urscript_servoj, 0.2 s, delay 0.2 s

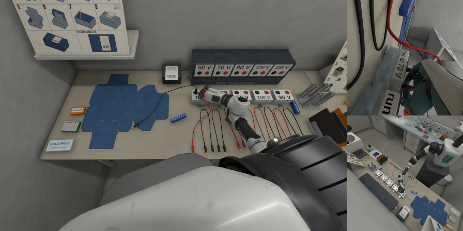R joints -3 31 64 -48 41 -2, 493 -378 65, 91 -16 -39, 22 97 11, 0, tips 14 37 105, 18 57 109, 7 45 62, -10 44 56, -22 42 51. Torso joints 429. Base. Head -20 60. Camera 50 -28 714, 47 -17 -87, -34 -94 0
servoj([-0.0504, 0.5423, 1.1226, -0.8438, 0.7144, -0.0408])
rq_move(255)
set_thumb([0.014, 0.037, 0.105])
set_index([0.018, 0.057, 0.109])
set_middle([0.007, 0.045, 0.062])
set_ring([-0.010, 0.044, 0.056])
set_little([-0.022, 0.042, 0.051])
set_torso([0.429])
set_base([0.000, 0.000, 0.0000])
set_head([-0.3501, 1.0507])

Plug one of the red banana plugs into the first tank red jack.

servoj([-0.0483, 0.5295, 1.1180, -0.8680, 0.6992, -0.0524])
set_thumb([0.022, 0.067, 0.081])
set_index([0.026, 0.024, 0.079])
set_middle([0.007, 0.045, 0.063])
set_base([0.000, 0.000, 0.0007])
